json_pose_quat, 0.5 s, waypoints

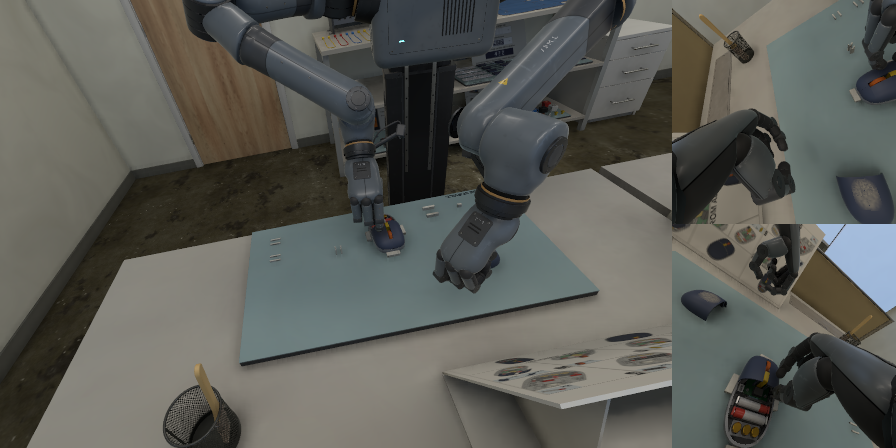R 453 -175 813, 4 2 -100, 100 -1 4, 0, tips 17 36 124, 25 62 123, 6 43 75, -13 40 66. L 631 -29 838, -17 30 -94, -47 82 34, 6, tips 17 -30 107, 25 -62 109, 6 -44 75, -13 -40 66. Base. Camera 992 -179 1259, -77 -11 -63, -3 99 -14
{"right": {"position": [0.453, -0.175, 0.813], "rotation": [0.009, 0.711, 0.703, 0.021], "gripper": 0.000, "thumb": [0.017, 0.036, 0.124], "index": [0.025, 0.062, 0.123], "middle": [0.006, 0.043, 0.075], "ring": [-0.013, 0.040, 0.066]}, "left": {"position": [0.631, -0.029, 0.838], "rotation": [0.042, 0.254, -0.952, -0.167], "gripper": 0.006, "thumb": [0.017, -0.030, 0.107], "index": [0.025, -0.062, 0.109], "middle": [0.006, -0.044, 0.075], "ring": [-0.013, -0.040, 0.066]}, "base": [0.000, 0.000, 0.000]}

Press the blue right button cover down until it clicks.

{"right": {"position": [0.449, -0.176, 0.808], "rotation": [0.000, 0.711, 0.703, 0.000], "gripper": 0.009, "thumb": [0.016, 0.036, 0.124], "index": [0.026, 0.080, 0.126], "middle": [0.006, 0.044, 0.074]}, "left": {"position": [0.633, -0.029, 0.836], "rotation": [0.044, 0.254, -0.952, -0.168], "gripper": 0.007, "middle": [0.006, -0.044, 0.074]}}
